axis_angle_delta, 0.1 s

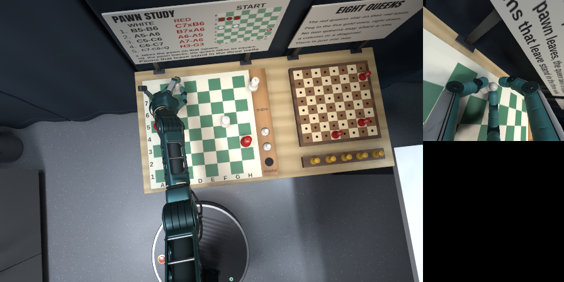R 695 258 35, 82 -6 -57, 22 -88 41, 23, tips 0 -20 152, 17 10 152, -17 10 152. Base. Camera 419 56 1015, 12 3 -99, 26 -96 0

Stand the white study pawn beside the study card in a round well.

position: 0.0 -0.1 0.0; gripper: 1.4; thumb: 0.0 0.5 0.0; index: -0.3 -0.2 0.0; middle: 0.4 -0.2 0.0
